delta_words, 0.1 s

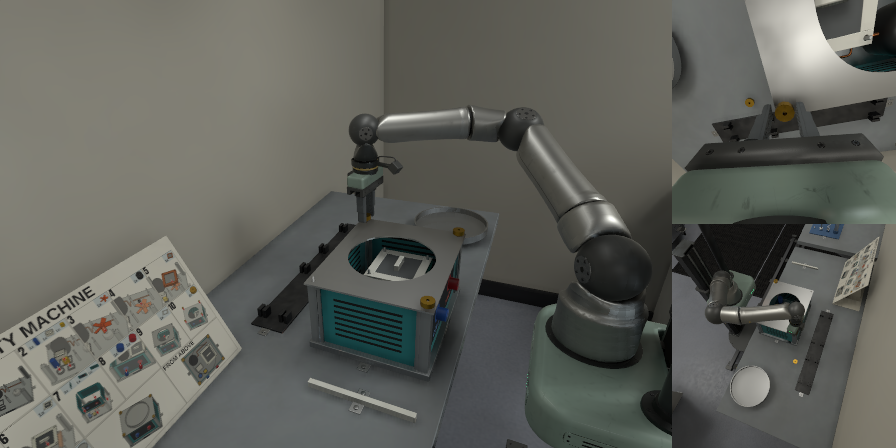R 57 479 1015, 0 100 0, -53 0 -85, 34. Base. Camera 671, -2 44 90, 100 5 0

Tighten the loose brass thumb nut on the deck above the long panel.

R near 1 tipaway 0 B500500500
